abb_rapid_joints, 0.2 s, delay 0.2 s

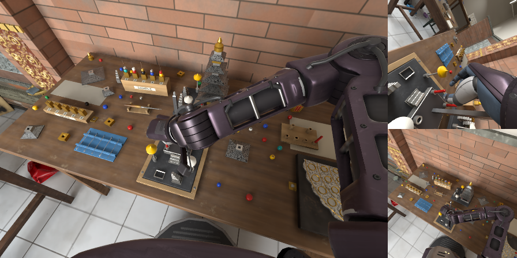R joints 96 16 -108 130 39 -55 49, 359 116 907, 34 0 -94, 16 99 6, 11, tips 13 23 105, 13 56 105, 6 36 62, -8 34 55, -17 33 50. Torso joints 615. Base. Head 7 56. Camera 122 7 1325, 56 6 -83, 11 -99 0
MoveAbsJ [96.3,15.8,-108.3,130.5,38.8,-55.0,48.6], vmax, fine, tool0;
g_MoveTo 11.2;
Set_thumb [12.6,22.5,104.8];
Set_index [12.6,56.3,105.4];
Set_middle [5.6,36.4,62.3];
Set_ring [-7.9,33.5,55.2];
Set_little [-17.4,32.5,50.1];
Set_torso [615.3];
Set_base [0.0,0.0,0.0];
Set_head [6.5,55.8];

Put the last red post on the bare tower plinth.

MoveAbsJ [109.5,28.5,-112.3,137.3,60.1,-41.8,31.7], vmax, fine, tool0;
g_MoveTo 10.6;
Set_thumb [12.6,22.7,104.7];
Set_index [12.3,56.3,105.3];
Set_middle [5.5,36.4,62.0];
Set_ring [-7.9,33.6,54.7];
Set_little [-17.3,32.5,50.3];
Set_torso [612.6];
Set_head [6.4,55.8];
